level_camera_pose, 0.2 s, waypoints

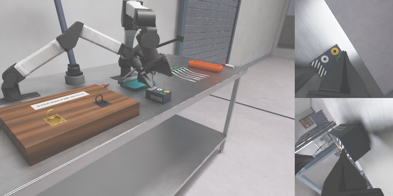R 26 289 834, 69 43 -58, -13 86 49, 0. L 105 211 773, 42 90 5, 8 1 -100, 1. Camera 343, 1 39 92, 100 -4 0
R506572458569543442487586549000 L526553443542590505508501400001

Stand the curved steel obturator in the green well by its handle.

R506572459569544442486586549000 L526554443542591506508503400000
